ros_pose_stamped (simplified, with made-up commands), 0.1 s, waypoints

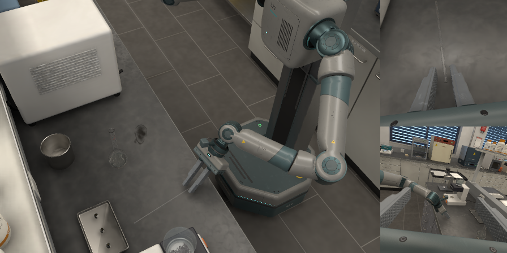R 404 -166 1395, 31 94 -15, 95 -30 7, 128. L 690 319 924, 66 10 -75, 15 -99 0, 26. Camera 1041 964 2195, -30 -55 -78, -89 46 1
right_pose: {position: {x: 0.4039, y: -0.1663, z: 1.3953}, orientation: {x: -0.598, y: -0.465, z: -0.543, w: 0.364}}
right_gripper: {position: 0.1280}
left_pose: {position: {x: 0.6903, y: 0.3186, z: 0.9244}, orientation: {x: -0.932, y: -0.068, z: -0.354, w: 0.027}}
left_gripper: {position: 0.0256}

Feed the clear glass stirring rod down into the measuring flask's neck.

right_pose: {position: {x: 0.4037, y: -0.1667, z: 1.3951}, orientation: {x: -0.597, y: -0.465, z: -0.543, w: 0.364}}
left_pose: {position: {x: 0.6902, y: 0.3188, z: 0.9189}, orientation: {x: -0.932, y: -0.069, z: -0.354, w: 0.026}}
